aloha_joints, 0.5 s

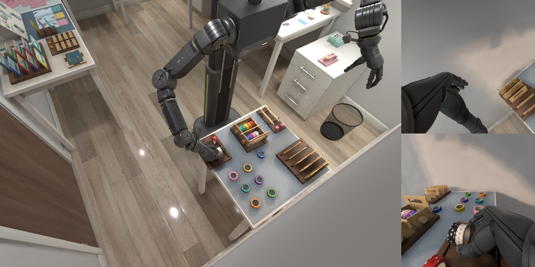R joints -23 53 7 87 118 -48 -25, 392 -377 41, 1 74 -67, 100 -1 0, 24, tips 12 14 104, 13 64 105, 5 38 53, -8 36 47, -18 35 43. L joints 133 29 -115 97 93 -67 66, 561 91 437, 0 0 -100, -100 0 0, 81, tips 13 10 103, 18 -89 104, 3 -90 105, -11 -90 102, -24 -88 86. Torso joints 780. Base. Camera 760 -722 986, -45 29 -84, 53 85 1
[2.314, 0.514, -2.012, 1.687, 1.615, -1.172, 1.145, 1.00, 0.013, 0.010, 0.103, 0.018, -0.089, 0.104, 0.003, -0.090, 0.105, -0.011, -0.090, 0.102, -0.024, -0.088, 0.086, -0.394, 0.918, 0.125, 1.517, 2.057, -0.831, -0.439, 0.30, 0.012, 0.014, 0.104, 0.013, 0.064, 0.105, 0.005, 0.038, 0.053, -0.008, 0.036, 0.047, -0.018, 0.035, 0.043, 0.780, 0.000, 0.000, 0.000]

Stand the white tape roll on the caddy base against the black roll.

[2.315, 0.513, -2.011, 1.685, 1.616, -1.172, 1.144, 1.00, 0.013, 0.010, 0.103, 0.018, -0.089, 0.104, 0.003, -0.090, 0.105, -0.011, -0.090, 0.102, -0.024, -0.088, 0.086, -0.408, 0.987, 0.146, 1.582, 2.065, -0.814, -0.362, 0.45, 0.012, 0.004, 0.104, 0.013, 0.074, 0.105, 0.005, 0.037, 0.056, -0.008, 0.036, 0.048, -0.018, 0.035, 0.045, 0.780, 0.000, 0.000, 0.000]
